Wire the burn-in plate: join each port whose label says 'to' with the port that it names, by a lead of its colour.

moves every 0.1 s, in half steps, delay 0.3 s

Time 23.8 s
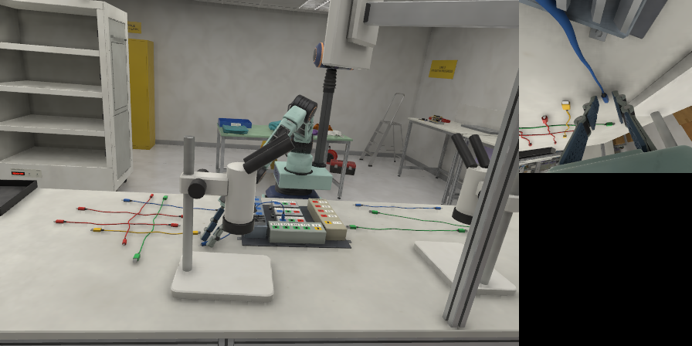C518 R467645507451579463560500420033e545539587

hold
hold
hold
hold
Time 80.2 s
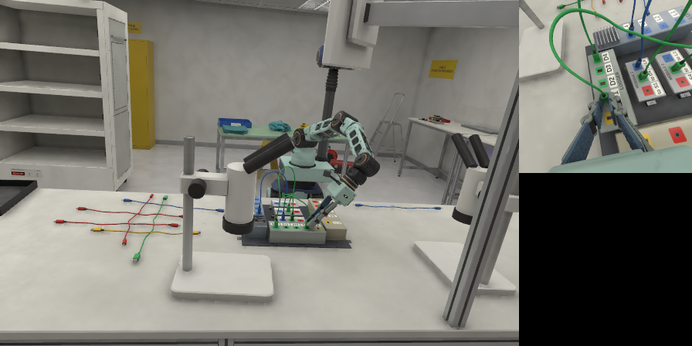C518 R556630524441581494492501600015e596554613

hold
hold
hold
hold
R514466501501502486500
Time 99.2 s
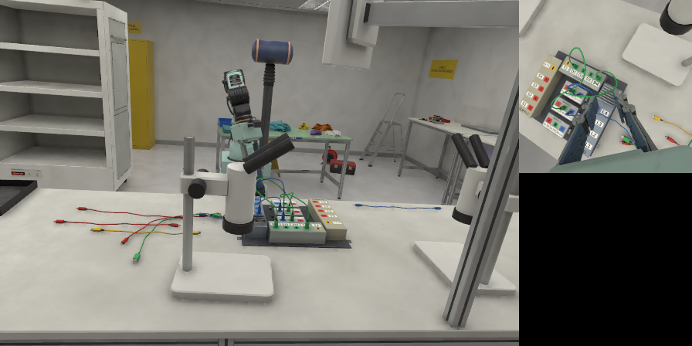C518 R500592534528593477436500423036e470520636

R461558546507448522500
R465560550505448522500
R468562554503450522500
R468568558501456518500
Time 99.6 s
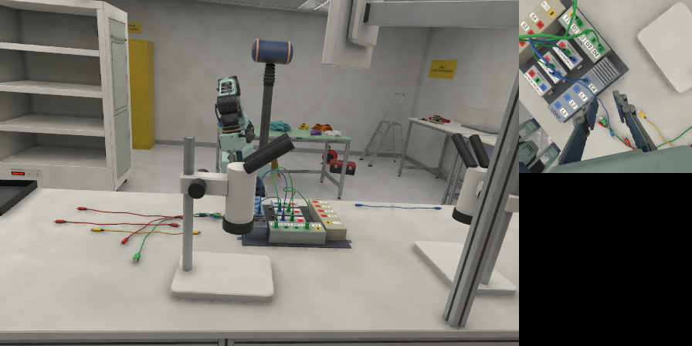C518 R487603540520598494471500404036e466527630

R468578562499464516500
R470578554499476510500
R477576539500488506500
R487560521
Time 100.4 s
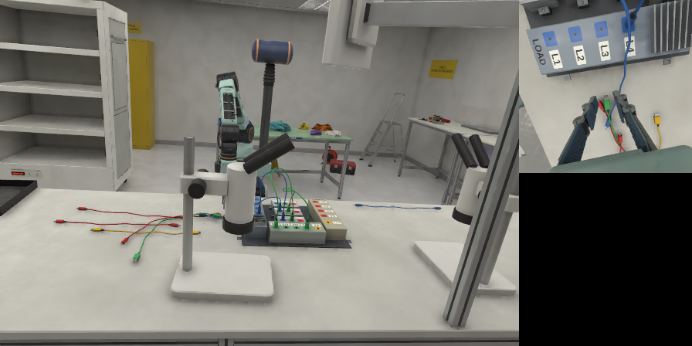C518 R475633560499600500520500402036e464522635

R498506500500502500482
R496516498500508500500
R494528498500512500500
R494538498500514498500
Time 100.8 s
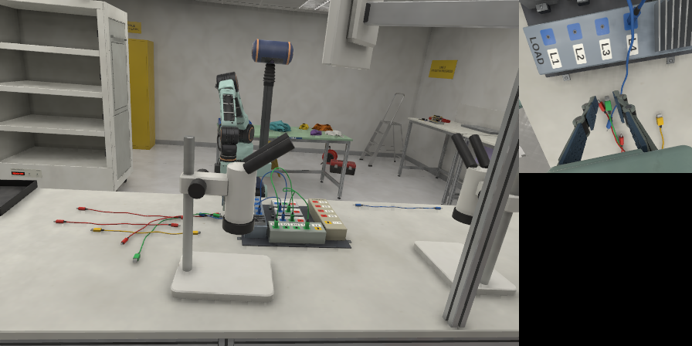C518 R475634561499600500519500402036e464522635

R494540498500512498500
R496536498500506500500
R500526500
hold
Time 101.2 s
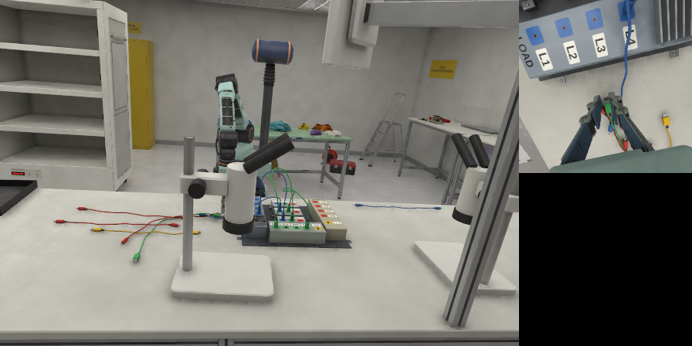C518 R474639560500600500512500401018e463525633

hold
hold
R500500500500500500482
hold
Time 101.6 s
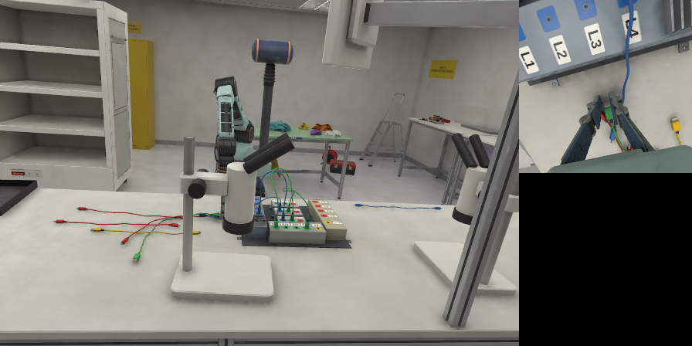C518 R473645560500600501509501400019e463527631

hold
hold
hold
hold
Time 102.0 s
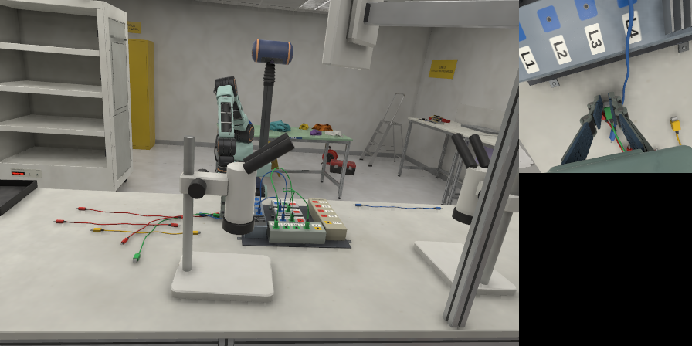C518 R473645560500600500509500400016e463527631

hold
hold
R496480496
R493460491500504500500
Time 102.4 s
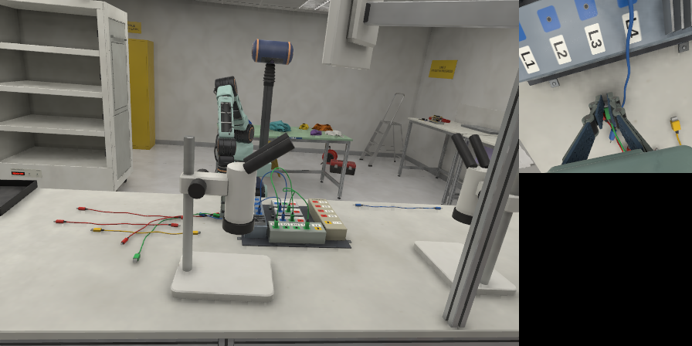C518 R473645560500600500509500400011e463527631

R492454475500516500500
R495464458500528500500
R496484446500536500500
R498502442500540502500
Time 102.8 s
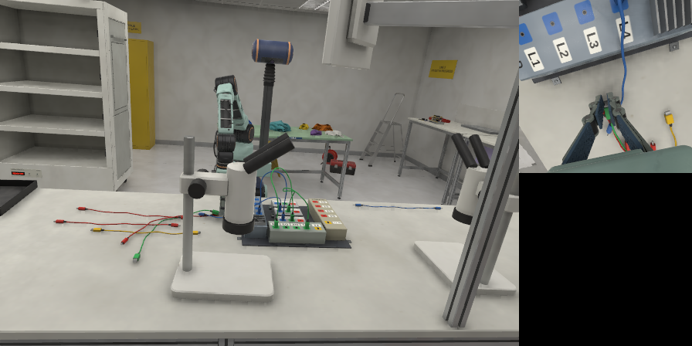C518 R472639559500600500506500400011e463526632

R501522448500540502500
R505536458498534502500
R504540476498522500500
R503536492498508500517
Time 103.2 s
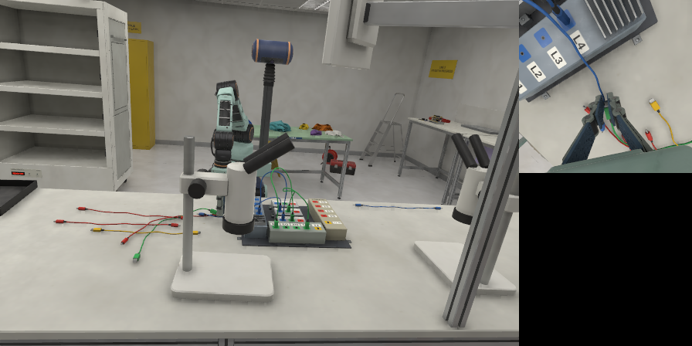C518 R472636547500600501479501402011e465531627

R500524500
hold
hold
R500498500500500500504
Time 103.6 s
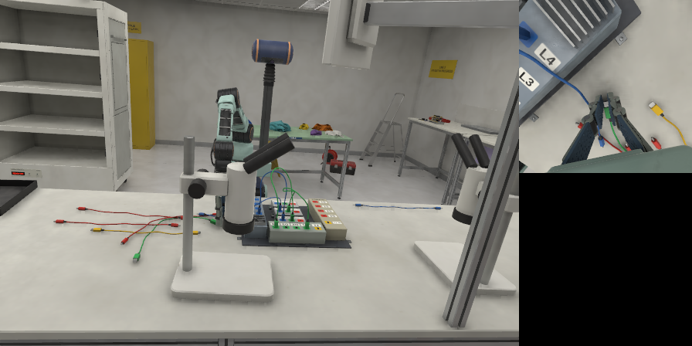C518 R472645543500600500466500406016e467538621

R500488498
R500476498500500500504
R500462500
R500458500
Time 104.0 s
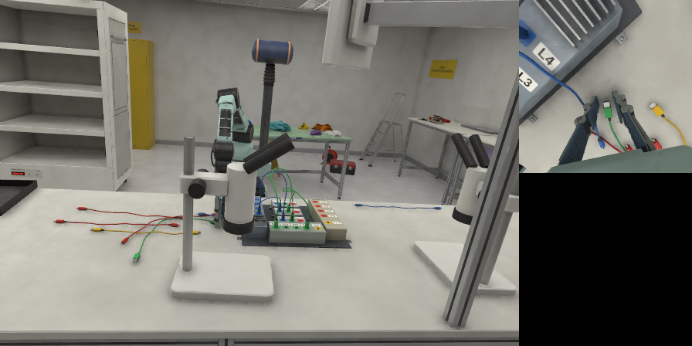C518 R472644543500600500466500406032e467538621

R500472500
hold
hold
R500500500
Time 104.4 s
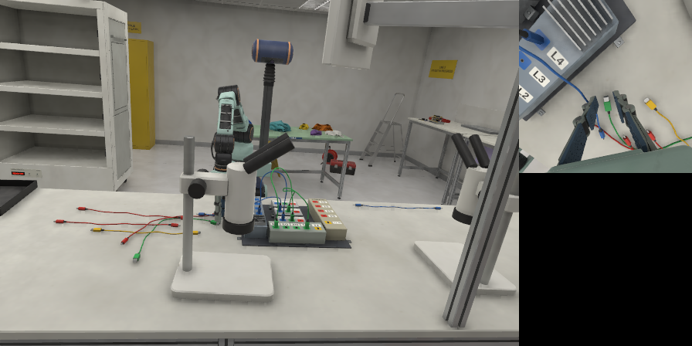C518 R472637543500600500466500406036e467535623

R500494500
R498466504500500502500
R495436508503500508500
R493428518509498523500
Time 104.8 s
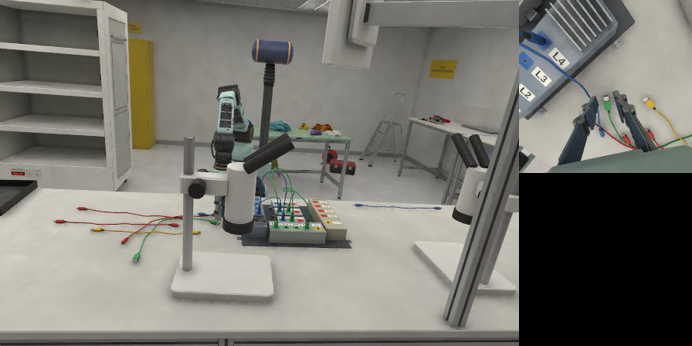C518 R472636543500600500466500406036e467535623

R490438527515498539500
R483462541519498547500
R477484551519498551500
R472510552517500547500
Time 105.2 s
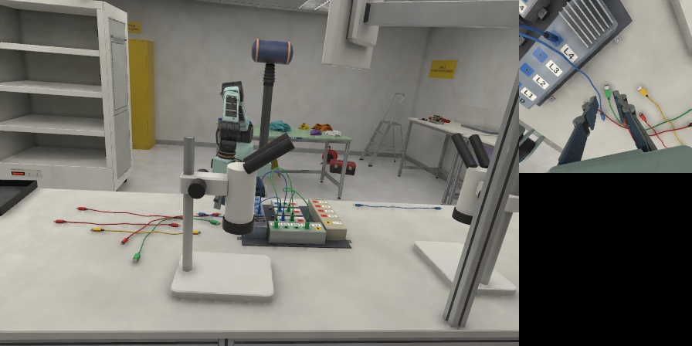C518 R471624546489599504467500406036e471531625

R473532546515500541500
R478552531510498527500
R487558513
R494538506
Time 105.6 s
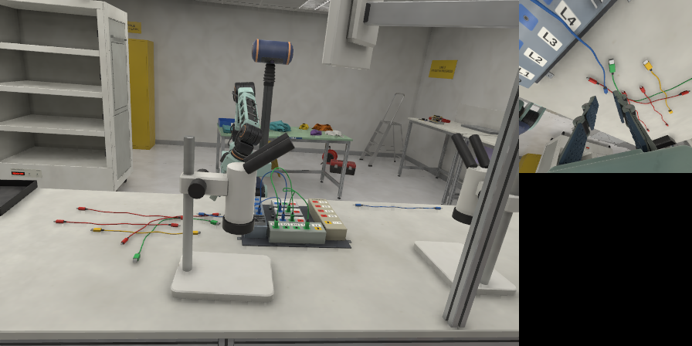C518 R466622556456588516467500406036e484530625

R498514502500500500500
hold
hold
R488512499500504502486
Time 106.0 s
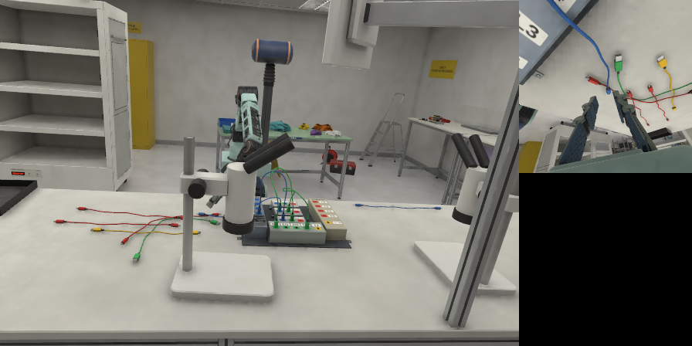C518 R463631558449584518467500405036e487534622

R474524500502510504500
R464534500504514506500
R464536502503516508500
R470540506502512506500
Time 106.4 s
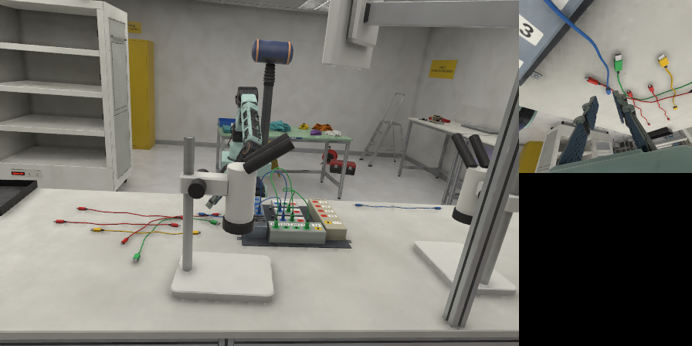C518 R462633559448583519465500406032e487535622

R476538506
R486524503
R496512502
hold
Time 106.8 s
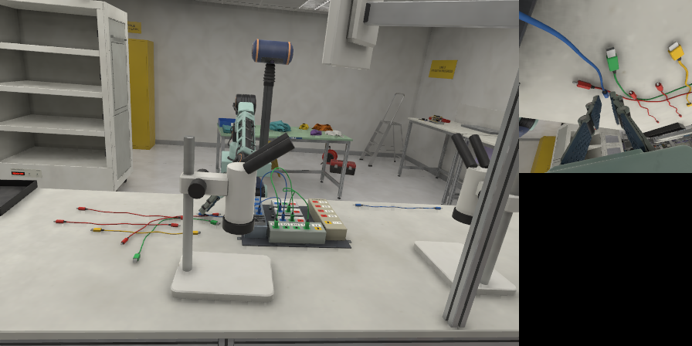C518 R455641559447581526456500410022e486542617

hold
hold
R500500500500502500478
hold
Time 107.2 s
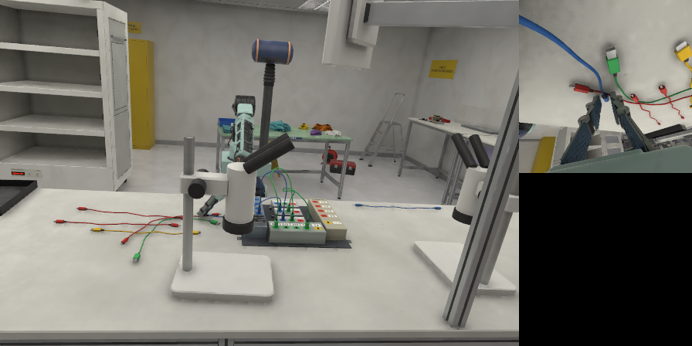C518 R454644560447581526457500410022e485544616

hold
hold
hold
hold
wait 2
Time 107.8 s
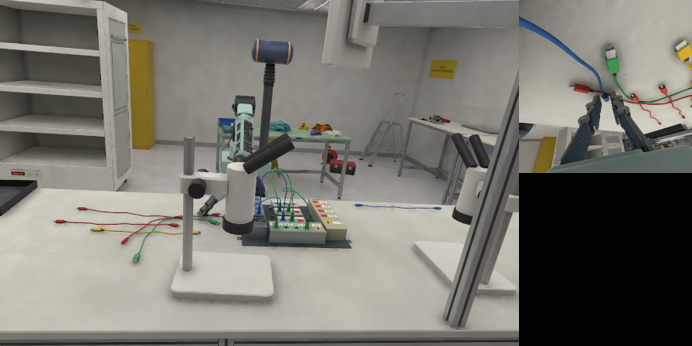C518 R454644560447581526456500410022e485544616

hold
hold
hold
hold
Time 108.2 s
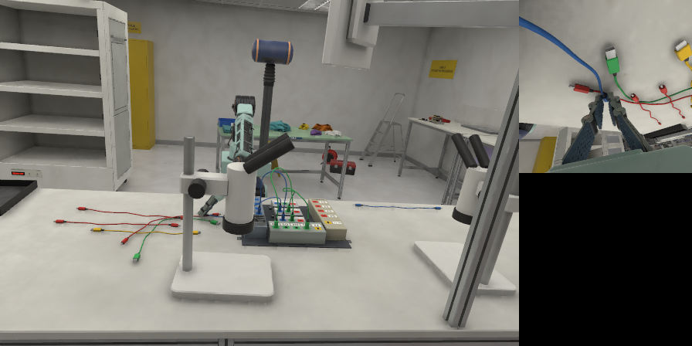C518 R454644560447581526456500410012e485544616

R516464505498498498500
R533430514497496492500
R547418523489494477500
R550426527484490463500
R548432527481488453500
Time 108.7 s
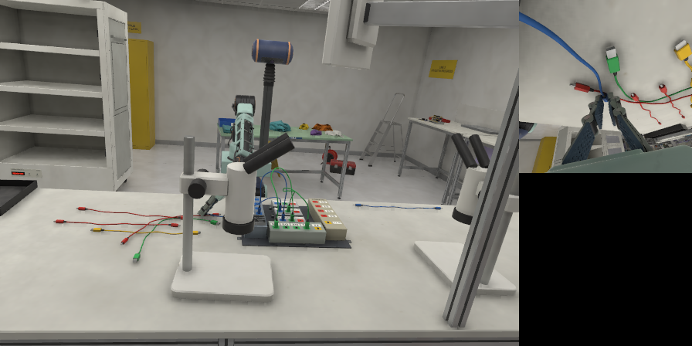C518 R455641560447581526456500410012e485542617

R548438525481488449500
R549440523483488447500
R550444525484486445500
R552448526484486445500
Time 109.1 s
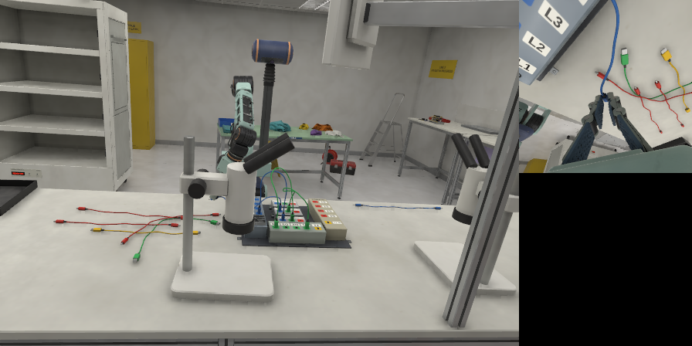C518 R465625566466593512463499407012e480521634

R554452526486486445500
R558462528488486443500
R562474528488488443500
R566486530490492443500
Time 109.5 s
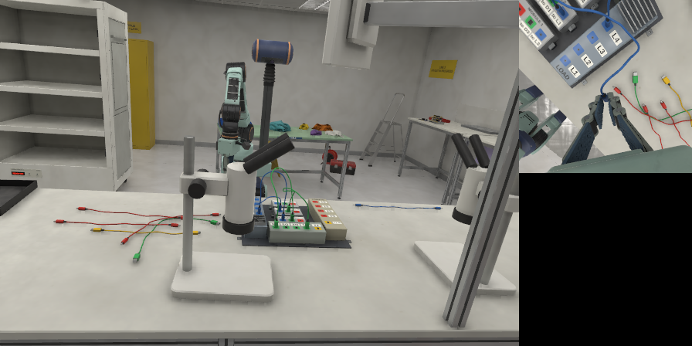C518 R476613572504600498473499404012e470509652

R570502533490494445500
R566528530491496453500
R560552526494500464500
R539570517497500480500
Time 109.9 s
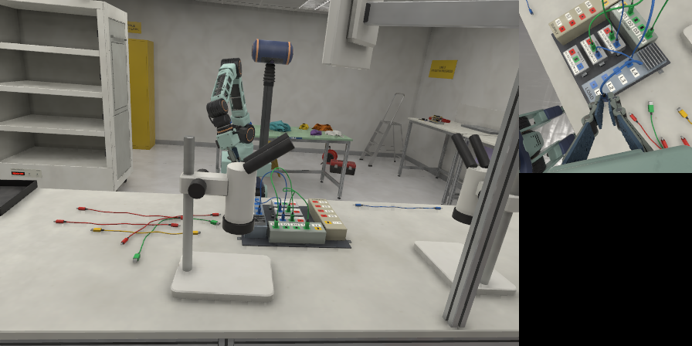C518 R490607579543590492482500402012e464506662

R514572507498500494500
R502546502
R500516500
R500500502
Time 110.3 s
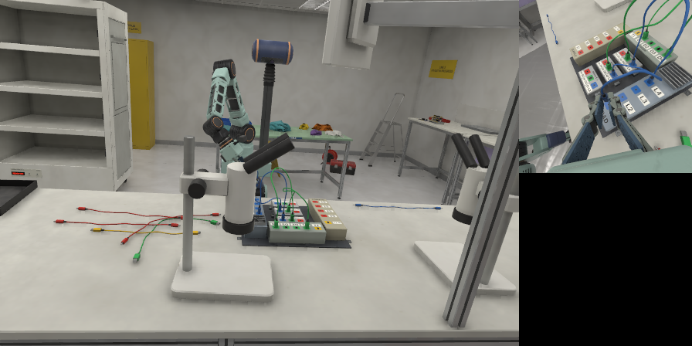C518 R502617584565575489483500401012e456510659

hold
hold
hold
R500502500
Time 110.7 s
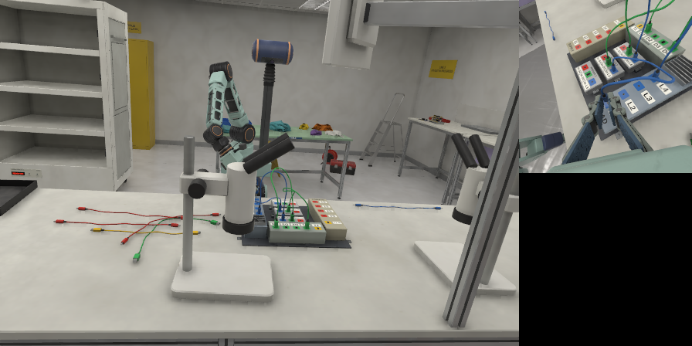C518 R502623584565575488483499401012e454512656

R500508500
R500512500
R498512500
R498510500502500500500
R500510500
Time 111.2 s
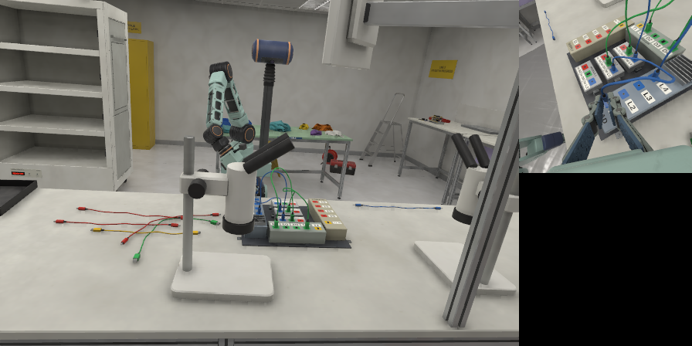C518 R502624584565575489483500401012e453512655

R500512500
R500512500
R500510502
R500512500
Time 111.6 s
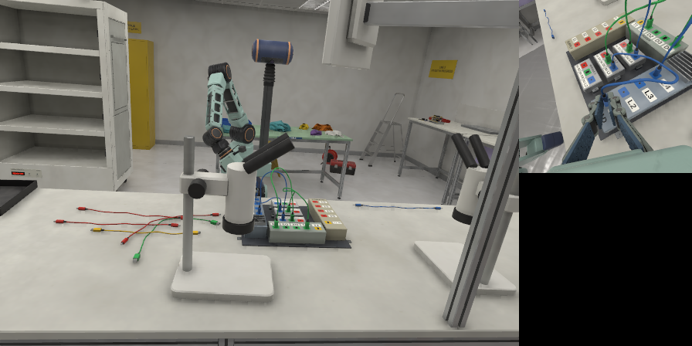C518 R502626584566575489483501401012e452513654

R500512500
R500512500
R500514500
R500518500
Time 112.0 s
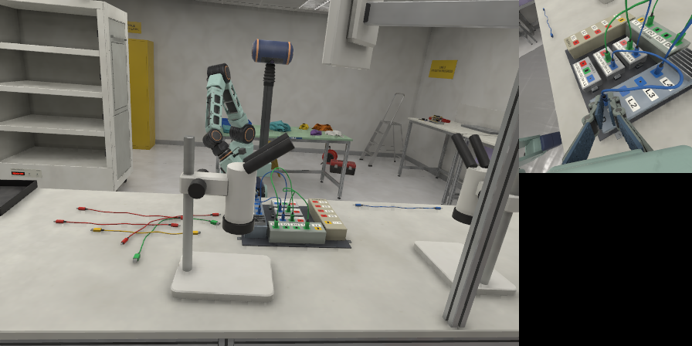C518 R502628584566575489483500401011e451514653

R500524500
R500528500
R500500498502500502500
hold
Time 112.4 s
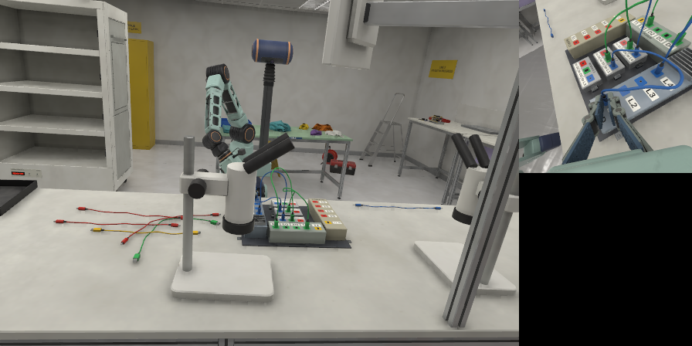C518 R502629585567574489483500401011e450515652

hold
hold
hold
hold
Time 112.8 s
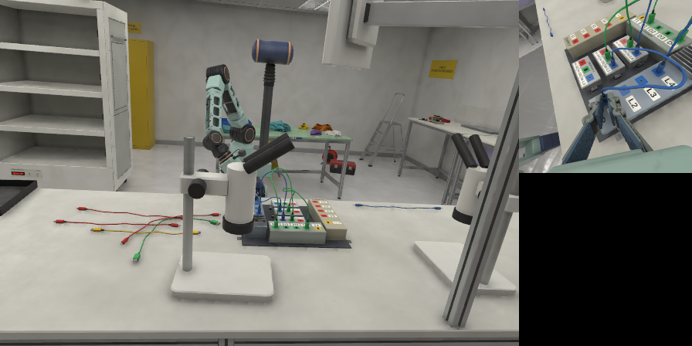C518 R502630584566574490483501401011e451515652

R496496502498500500500
R496500502
R496506502
R496510502
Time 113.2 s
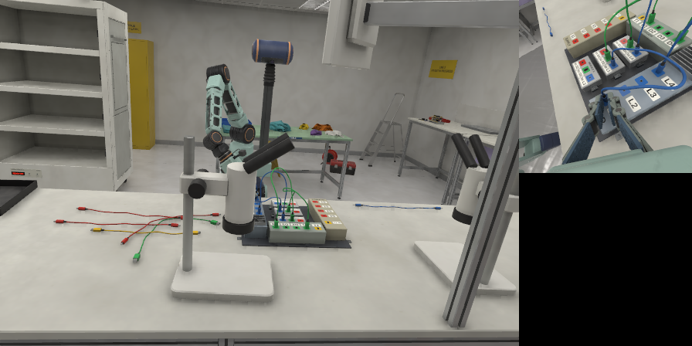C518 R502630584566575490484501401011e451515652

R496514502
R496518502
R498522502
R498524502
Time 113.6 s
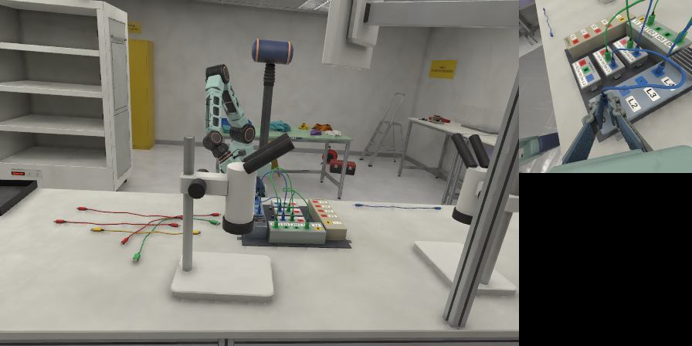C518 R502630584567574489484500401011e450515651

R498526502
R496530502
R496534502
R500502498502500502500
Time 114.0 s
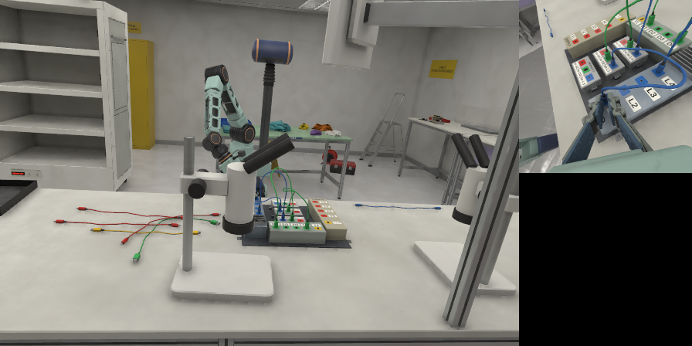C518 R502630584567573488484499401011e449516651

R498502498
R498502500502500504500
hold
hold
